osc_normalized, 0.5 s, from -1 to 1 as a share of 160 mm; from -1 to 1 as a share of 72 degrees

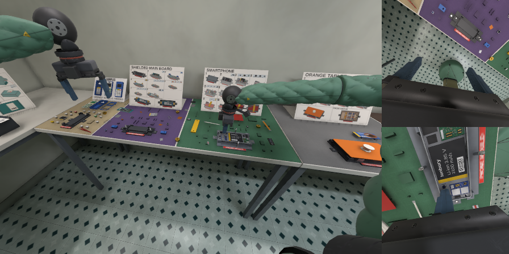R 646 -292 37, 0 0 -100, -94 35 0, 0. L 670 284 278, 0 0 -100, 0 -100 0, 110. Base. Camera 146 -15 487, 78 -14 -62, -17 -98 0

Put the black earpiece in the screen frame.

[-0.001, -0.004, 0.034, 0.000, 0.000, 0.000, 1.00, 0.000, 0.000, 0.000, 0.000, 0.000, 0.000, -1.00, 0.000, 0.000, 0.000]
